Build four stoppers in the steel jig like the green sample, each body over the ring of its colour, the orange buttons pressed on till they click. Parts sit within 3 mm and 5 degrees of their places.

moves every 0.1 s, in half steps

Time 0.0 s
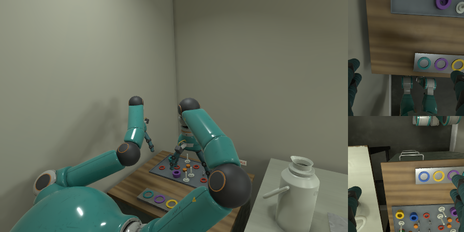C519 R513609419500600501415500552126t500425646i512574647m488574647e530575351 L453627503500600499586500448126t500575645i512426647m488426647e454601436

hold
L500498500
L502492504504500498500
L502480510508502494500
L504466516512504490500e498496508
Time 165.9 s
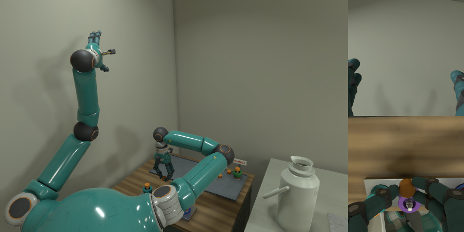C519 R481659480500600501586500450017t500482645i512516646m488516647e550616454 L427505484496491600513599510126t500575645i512426647m488426647e411580449

R466488433498504500500e490484508
R475496453e492484506
R487500476e496494504
hold
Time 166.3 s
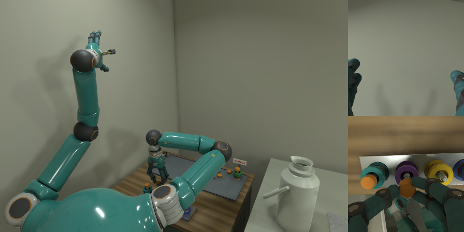C519 R476657469500600501586500448017t500482645i512516646m488516647e548613455 L427505484496491600513599510126t500575645i512426647m488426647e411580449

hold
R500500500
R498504500
R498522500498500502500
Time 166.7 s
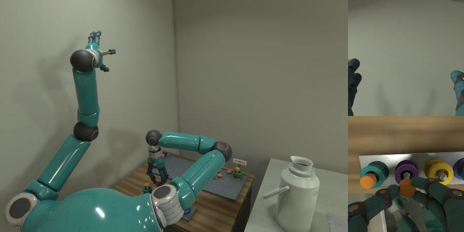C519 R476657469500600501586500448017t500482645i512516646m488516647e548613455 L427505484496491600513599510126t500575645i512426647m488426647e411580449

R498538498
R500532498
R500518500
R500516500
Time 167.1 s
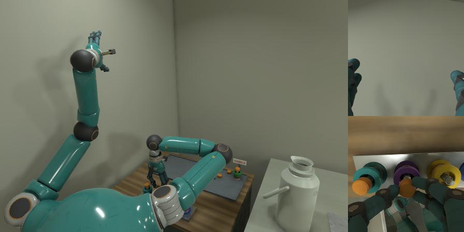C519 R475664469500600500585500448017t500482645i512516646m488516647e548616455 L427505484496491600513599509126t500575645i512426647m488426647e411580449

R500518500t500509497i500494498m500494498
R500512500t500503499i500498499m500498499
R500502500t500499500i500501500m500501500
R500498500t500498500i500502500m500502500
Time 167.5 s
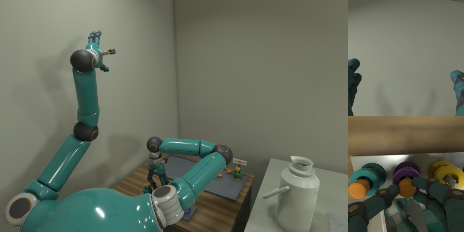C519 R475666469499600500585500448019t500482646i512518647m488517647e549617455 L427505484496491600513599510126t500575645i512426647m488426647e411580449

R500496500t500496500i500503500m500503500
R500488500t500496500i500504500m500504500
R500480500t500505500i500499500m500495500
R502478500t500505500i500499500m500495500
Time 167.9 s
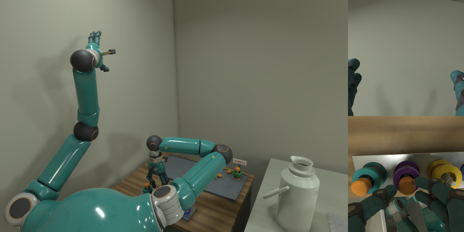C519 R475663469500600500585500448024t500479646i512521647m488520647e548616455 L427505484496491600513599510126t500575645i512426647m488426647e411580449

R502482500t500505500i500499500
R502488500t500505500i500501500m500494500
R500494500t500505500m500495500
Rt500505500m500495500
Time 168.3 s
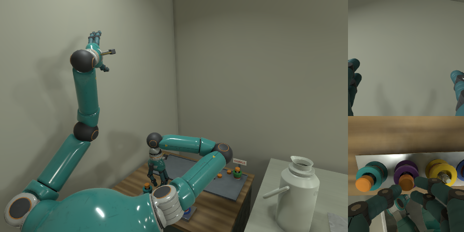C519 R476660469499600500585500448013t500486646i512520647m488513647e548615455 L427505484496491600513599510126t500575645i512426647m488426647e411580449

R500502500t500505500m500494500
R500504500t500505500m500494500
R500506500t500505500m500494500
R500506500t500502499i500498500m500498499
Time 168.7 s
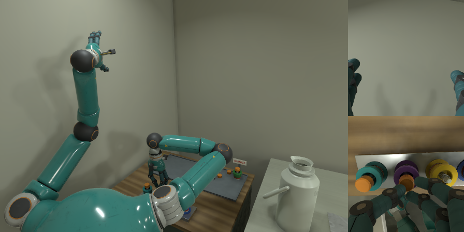C519 R476661469499600500585500448005t500491646i512520647m488507647e548615455 L427505484496491600513599510126t500575645i512426647m488426647e411580449

R500506500t500505498i500494499m500496498
R500512500t500502500i500495500m500499500
R500518500i500495500
R500520500i500496500
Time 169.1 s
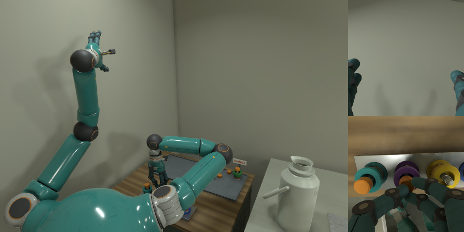C519 R476662469499600500585501448000t500495645i512515646m488504646e548616455 L427505484496491600513599510126t500575645i512426647m488426647e411580449

R502526500i500495500
R502528498i500495500
R502530498t500501499i500498499m500500501
Rt500505498i500495498m500497499
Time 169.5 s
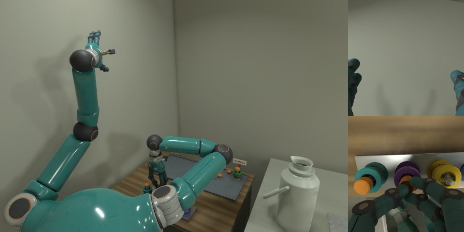C519 R475663469499600501585502448000t500495644i512514647m488503645e549616455 L427505483496491599513599510126t500575645i512426647m488426647e411580449

Rt500509496i500492496m500494498
hold
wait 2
R504530498
R504532498
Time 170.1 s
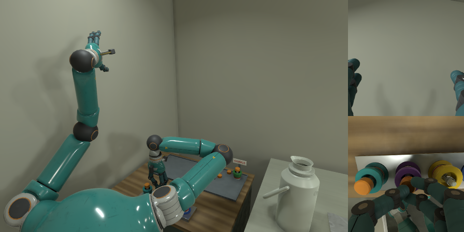C519 R475663470499600501586502448000t500496643i512515647m488502644e549616455 L426505484496491599513599510126t500575645i512426647m488426647e411580449

R504534498
hold
hold
R504534496
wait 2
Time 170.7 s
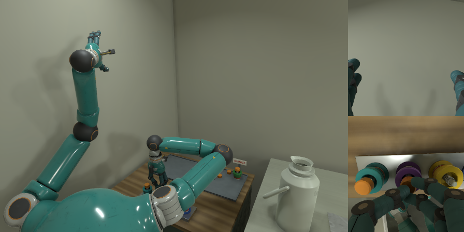C519 R475663470498600502585502448000t500497643i512515647m488502644e549617455 L426505483496491599513599510126t500575645i512426647m488426647e411580449

R504516496t500505498i500492497m500497499
R504500496t500495501i500498499m500506502
R504496498t500484502i500505499m500516502
R502494498t500481502i500508500m500519502
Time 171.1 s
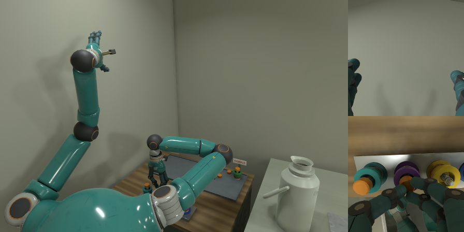C519 R476663469499600500585501448008t500488644i512516646m488510646e549616455 L427505484496491600513599510126t500575645i512426647m488426647e411580449

R500494498t500484502m500517502
R500492500t500492501m500509501
Rm500503500
hold
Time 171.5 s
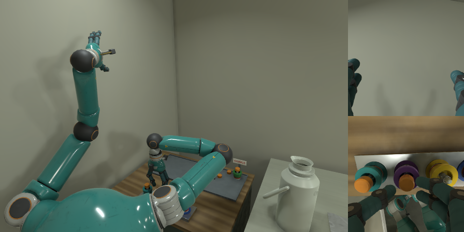C519 R476661469499600500585500448028t500477646i512522646m488522647e548616455 L427505484496491600513599510126t500575645i512426647m488426647e411580449

hold
R516488510t500499500i500502500m500502500e512488484
R535476521
R557480534i500501500
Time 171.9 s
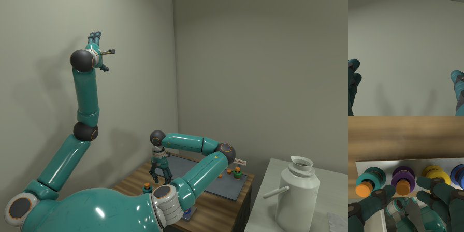C519 R481658472499600500586501448030t500476646i512523647m488523647e551614452 L427505484496491600513599510126t500575645i512426647m488426647e411580449

R575492544
R587500551
R591506551
R590510553
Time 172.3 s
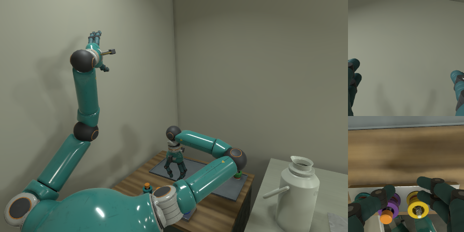C519 R497658481499600499585501448031t500476646i512524647m488524647e559614441 L427505484496491600513599510126t500575645i512426647m488426647e411580449

R588512553
R588514553
R589516551
R589518551
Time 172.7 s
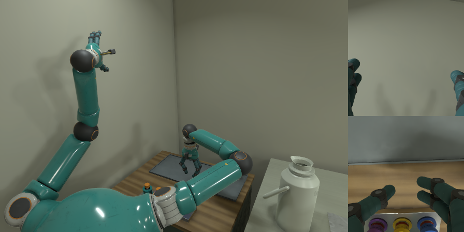C519 R519662493499600499585501448031t500476646i512524647m488524647e562615434 L427505484496491600513599509126t500575645i512426647m488426647e411580449

R588520553
R588522553
R587522551e498502506
R586522553
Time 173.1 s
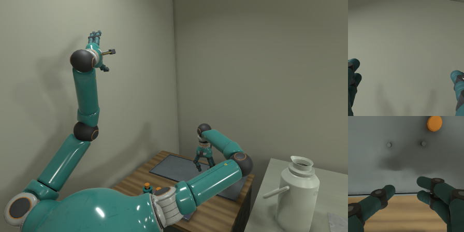C519 R538666504499600499585501448031t500476646i512524647m488524647e563616434 L427505484496491600513599510126t500575645i512426647m488426647e411580449

R586522553
R585528549
R577526544
R559524536
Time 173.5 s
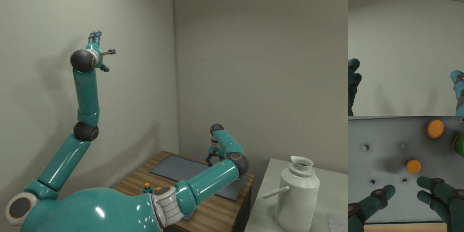C519 R556671514499600499585501448031t500476646i512524647m488524647e561619439 L427505484496491600513599509126t500575645i512426647m488426647e411580449

R541520525
R520512513
R506504504
hold
hold
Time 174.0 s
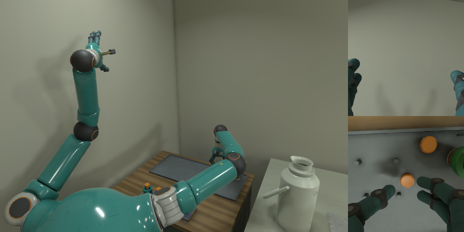C519 R560674517499600500585500448031t500476646i512524647m488524647e559621442 L427505484496491600513599510126t500575645i512426647m488426647e411580449

R498516498502498498500
R500534498t500505500i500496500m500496500
R500542498i500495500m500495500
R500538498t500505500i500495500m500495500
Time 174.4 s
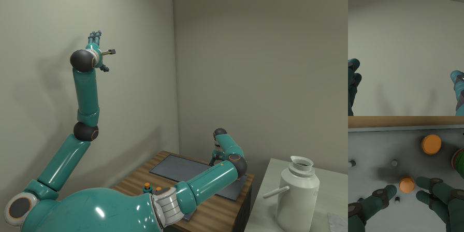C519 R560678516500600500586500449027t500478646i512522647m488522647e560623441 L427505484496491600513599510126t500575645i512426647m488426647e411580449

R500524500t500505500i500495500m500495500
R500508500t500505500i500495500m500495500
Rt500501500i500499500m500499500
Rt500504498i500497499m500497499
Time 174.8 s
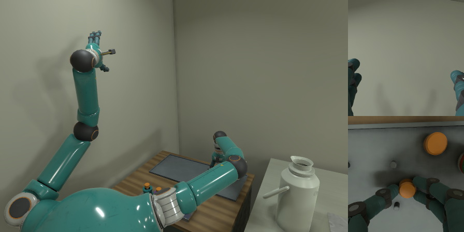C519 R560682516500600501586500449020t500481646i512518647m488518647e560623441 L427505484496491600513599510126t500575645i512426647m488426647e411580449

R500502500t500509496i500494497m500494497
Rt500512495i500492497m500492497
Rt500511496
Ri500492498m500492498
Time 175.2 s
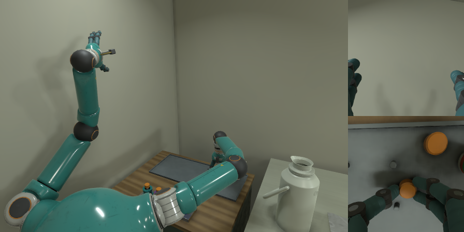C519 R560683516500600501586500449017t500483645i512517646m488517646e560623441 L427505484496491600513599510126t500575645i512426647m488426647e411580449

R498498500500502500500
R492482494500510500500
R480464485500518500500
R455458469500524500500
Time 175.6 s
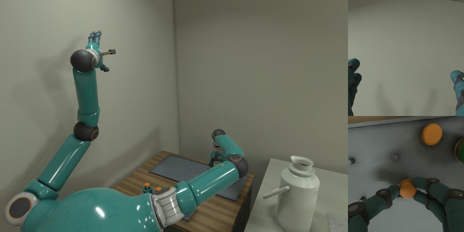C519 R557678514500600501581500441017t500483645i512517647m488517647e561622440 L427505484496491600513599510126t500575645i512426647m488426647e411580449

R431462454500528500500
R422464446500530500500
R420466446500530502500
R418470444498532502500
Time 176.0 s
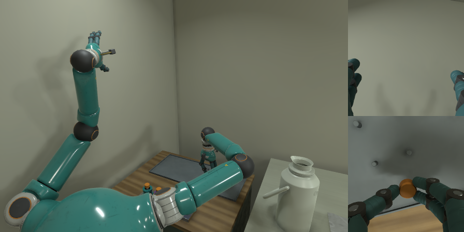C519 R540670503501600501566500425017t500483645i512517647m488517647e564617432 L427505484496491600513599510126t500575645i512426647m488426647e411580449

R416470443498532502500
R416470441500530502500
R416472441500530502500
R416474443498532500500
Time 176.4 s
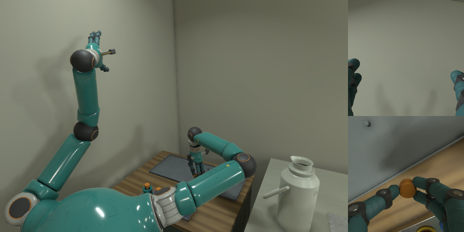C519 R521664490500600501547501412017t500483645i512517647m488517647e564614429 L427505484496491600513599510126t500575645i512426647m488426647e411580449

R416474443498532500500e492488512
R416476443498530502500e489490518
R416476443500530502500
R420480446500532502500
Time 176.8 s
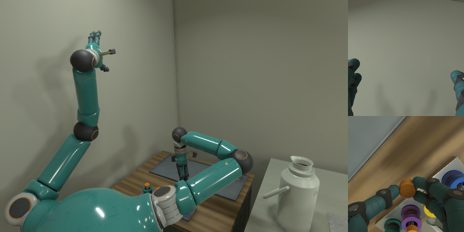C519 R503659479501600501526501404017t500483645i512517647m488517647e562612433 L427505484496491600513599510126t500575645i512426647m488426647e411580449

R425482450498532502500
R439490458498528502500
R457498471498522500500
R478502485500514500500
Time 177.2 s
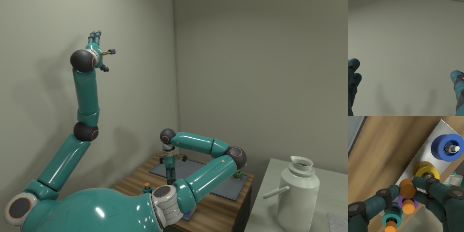C519 R491657471501600501508500400017t500483645i512517647m488517647e558612441 L427505484496491600513599510126t500575645i512426647m488426647e411580449

hold
R500500500
hold
B499500499
B496501489
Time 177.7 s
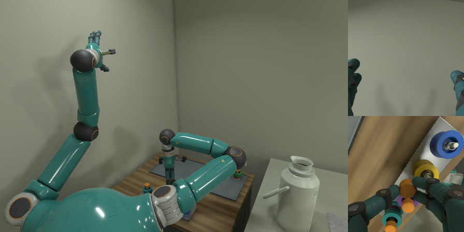C519 R491657470500600501507501400017t500483645i512517647m488517647e558612441 L427505484496491600513599509126t500575645i512426647m488426647e411580449

B492502472
B487502455
B484503447
B484503451
